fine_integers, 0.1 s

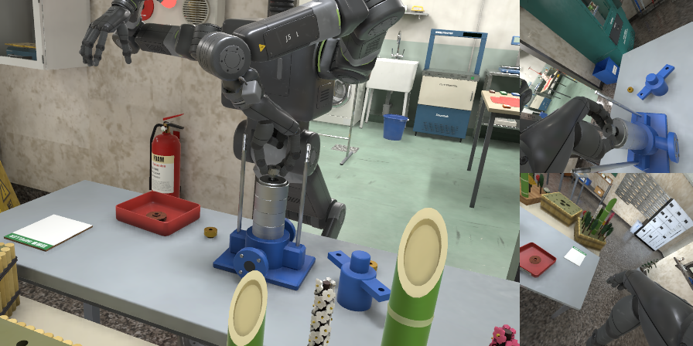R 292 -340 323, 0 0 -100, 100 0 0, 96, tips 15 -12 123, 21 106 124, 4 106 125, -13 107 122, -28 104 102. L 466 245 201, -11 -11 -99, 76 -65 -1, 17, tips 16 -32 123, 24 -65 125, 6 -63 125, -10 -43 56, -22 -42 51. Base. Camera 1184 612 455, -83 -45 -31, -50 86 7
29172,-34007,32279,-22202,-22217,-10,9600,1497,-1205,12306,2111,10565,12424,396,10632,12532,-1253,10668,12163,-2814,10436,10223,46584,24501,20077,27964,12778,-2253,1670,1583,-3219,12343,2404,-6498,12500,629,-6279,12451,-1039,-4322,5559,-2187,-4151,5080,0,0,0

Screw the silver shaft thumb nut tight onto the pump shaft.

29179,-34022,32276,-22200,-22212,-15,9600,1492,-1200,12307,2112,10562,12425,393,10631,12533,-1256,10666,12164,-2816,10434,10224,46542,24496,19967,29512,8984,-2340,176,1689,-4915,11744,2264,-5443,12189,598,-5487,12145,-1063,-4355,5537,-2143,-4147,5077,5,5,3
